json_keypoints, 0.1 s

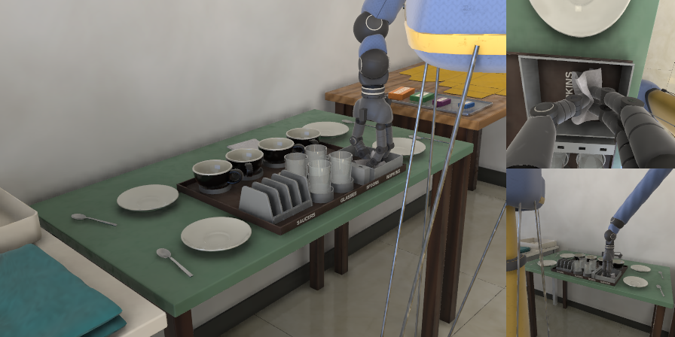R 267 -560 39, 0 -1 -100, -87 50 0, 0, tips 0 -12 176, 15 5 178, -15 5 178. Base. Camera 143 954 618, 27 -89 -37, -96 -27 -5
{"arm": {"points": [266.9, -559.6, 159.0, 275.2, -565.3, 39.0, 257.9, -555.3, 39.0], "thumb": [0.0, -12.3, 176.1], "index": [15.2, 4.5, 177.7], "middle": [-15.2, 4.9, 177.8]}, "base": [0.0, 0.0, 0.000]}

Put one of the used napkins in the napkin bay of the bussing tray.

{"arm": {"points": [267.7, -560.6, 160.5, 276.1, -566.2, 40.5, 258.8, -556.3, 40.5], "thumb": [0.0, -9.3, 171.7], "index": [15.2, 7.5, 174.7], "middle": [-15.2, 7.9, 174.8]}}
